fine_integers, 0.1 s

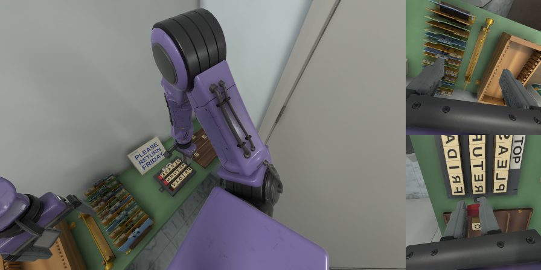R 362 -348 64, 0 -1 -100, 100 -1 0, 23. L 420 59 212, 0 0 -100, 0 100 0, 94. Base. Head -58 46. Camera 93 -68 633, 37 -59 -72, -85 -53 0
36220,-34817,6389,22251,22075,-96,2283,41974,5896,21219,-4,-31415,-20,9400,0,0,0,-10106,8023

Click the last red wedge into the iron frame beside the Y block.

35923,-28085,6384,22873,21535,2,1283,41978,5897,21214,-4,-31419,-3,9400,9,2,3,-10102,8023
